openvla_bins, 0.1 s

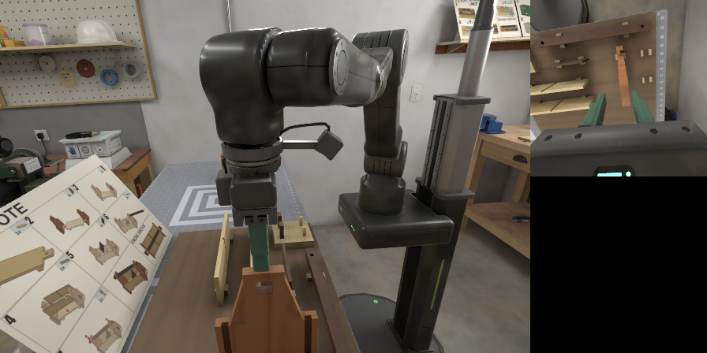R -5 98 367, 6 92 39, 0 39 -92, 40. Base. Camera 453, -5 -92 -38

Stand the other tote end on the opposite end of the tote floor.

128 128 127 128 128 128 93 128 128 128
